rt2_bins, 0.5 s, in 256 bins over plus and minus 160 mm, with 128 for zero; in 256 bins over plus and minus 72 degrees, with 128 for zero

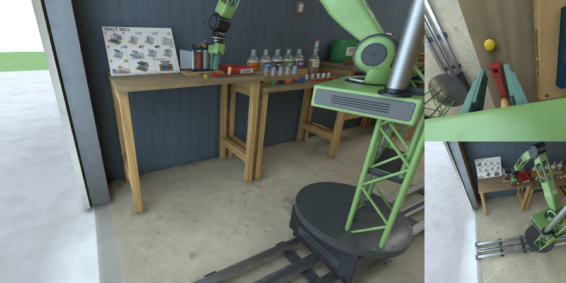R 815 119 845, 5 14 -99, 95 -31 0, 35. Base. Camera -192 1126 1018, 65 -65 -40, -70 -71 1

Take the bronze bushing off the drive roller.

0 144 119 218 123 129 128 170 128 128 128
